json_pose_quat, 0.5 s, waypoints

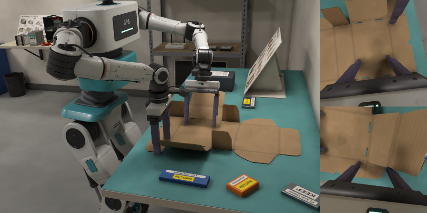R 391 -267 816, 0 4 -100, 6 -100 -4, 100. L 472 -65 818, 2 -32 -95, -100 -7 0, 100. Base. Camera 804 -1227 1379, -37 85 -38, 92 38 -5
{"right": {"position": [0.391, -0.267, 0.816], "rotation": [0.022, -0.999, -0.032, -0.001], "gripper": 0.100}, "left": {"position": [0.472, -0.065, 0.818], "rotation": [0.109, 0.721, -0.674, 0.117], "gripper": 0.100}, "base": [0.000, 0.000, 0.000]}

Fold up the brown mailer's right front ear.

{"right": {"position": [0.391, -0.251, 0.827], "rotation": [0.022, -0.999, -0.032, 0.000]}, "left": {"position": [0.472, -0.065, 0.805], "rotation": [0.107, 0.721, -0.675, 0.115]}}
